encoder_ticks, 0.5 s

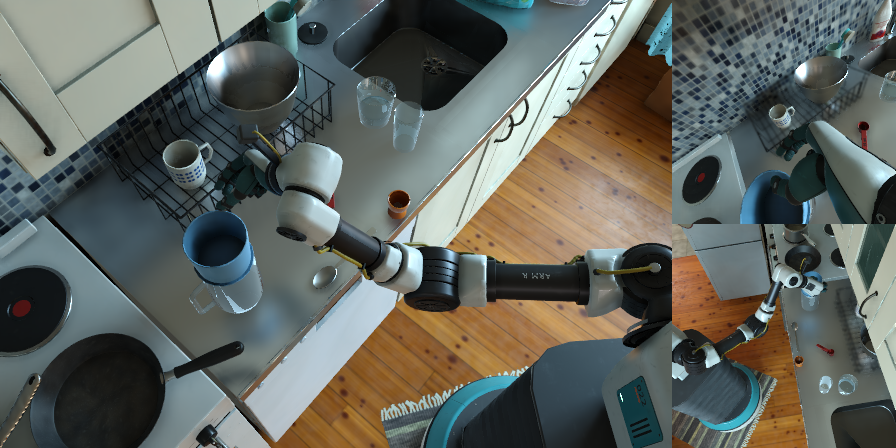R joints 74 11 72 -14 -97 97, 694 -392 1172, 75 21 -63, 0 -95 -31, 29, tips 14 25 124, 24 68 125, 6 69 125, -10 40 66, -22 39 60. Torso joints 290. Camera 527 117 1972, -2 -48 -88, -100 6 -1
2885,2176,2863,1886,939,3157,29,14,25,124,24,68,125,6,69,125,-10,40,66,-22,39,60,290

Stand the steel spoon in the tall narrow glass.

2781,2177,2872,1894,1000,3186,29,15,24,124,23,68,125,7,69,125,-10,40,66,-21,39,60,344
